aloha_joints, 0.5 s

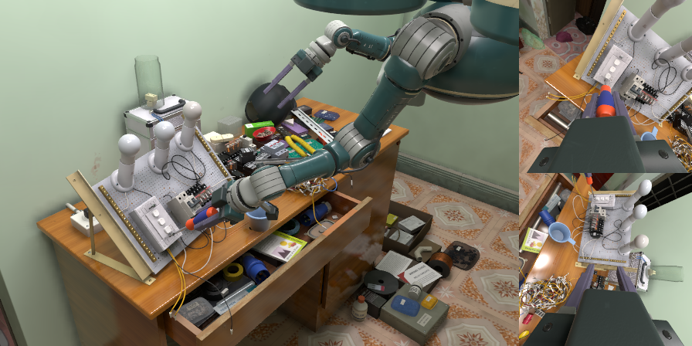R joints 52 8 -57 88 -137 64 127, 439 96 431, 43 57 -69, 75 19 63, 42. L joints 23 -2 77 87 -156 72 145, 351 457 272, 74 13 -66, 54 -70 47, 25. Torso joints 684. Camera -317 1025 909, 56 -65 -51, -75 -66 0
[0.396, -0.034, 1.337, 1.516, -2.730, 1.265, 2.535, 0.32, 0.916, 0.143, -0.987, 1.537, -2.397, 1.125, 2.225, 0.53, 0.684]

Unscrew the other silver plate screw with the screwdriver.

[0.448, -0.044, 1.402, 1.516, -2.766, 1.289, 2.708, 0.00, 0.917, 0.143, -0.987, 1.535, -2.396, 1.125, 2.223, 0.53, 0.684]
